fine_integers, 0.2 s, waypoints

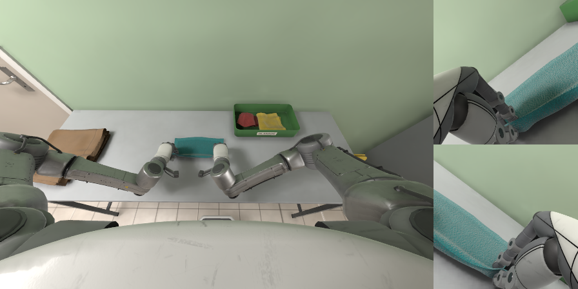R 492 -4 828, 36 0 -93, 93 0 36, 1, tips 16 38 135, 25 55 136, 7 56 137, -11 52 131. L 494 222 828, 36 -2 -93, -93 6 -36, 0, tips 17 -40 135, 26 -55 136, 7 -58 135, -12 -52 132. Base. Head 0 57. Camera 125 1 1495, 54 0 -84, 0 -100 0
49241,-356,82781,20176,20268,3765,62,1645,3840,13513,2546,5458,13586,672,5586,13658,-1107,5157,13145,49414,22171,82768,-19641,20889,-3894,27,1679,-4010,13454,2642,-5531,13595,668,-5783,13532,-1152,-5177,13175,0,0,0,6,9987

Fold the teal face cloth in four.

48947,-369,82686,20304,20399,3539,0,1595,4089,13214,2484,6212,13637,672,6385,13558,-1207,6757,13245,49126,22172,82750,-19708,20984,-3641,0,1579,-4011,13253,2595,-6178,13597,661,-6539,13481,-1152,-6777,13275,-1,-10,2,23,9985
